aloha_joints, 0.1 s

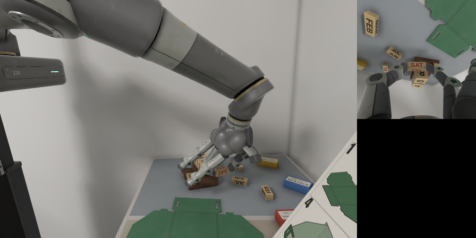R joints 35 95 66 74 139 -73 23, 646 109 87, -18 37 -91, -91 -42 1, 45, tips 0 -34 176, 30 126 155, 0 34 179, -30 127 155. Torso joints 968. Base. Camera 582 -465 392, -11 96 -24, 99 10 -6
[0.614, 1.660, 1.146, 1.294, 2.421, -1.269, 0.398, 0.29, 0.000, -0.034, 0.176, 0.030, 0.126, 0.155, 0.000, 0.034, 0.179, -0.030, 0.127, 0.155, 0.968, 0.000, 0.000, 0.000]

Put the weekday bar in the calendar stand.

[0.532, 1.472, 1.085, 1.529, 2.249, -1.244, 0.490, 0.20, 0.000, -0.023, 0.173, 0.030, 0.127, 0.155, 0.000, 0.020, 0.176, -0.030, 0.128, 0.154, 0.968, 0.000, 0.000, 0.000]
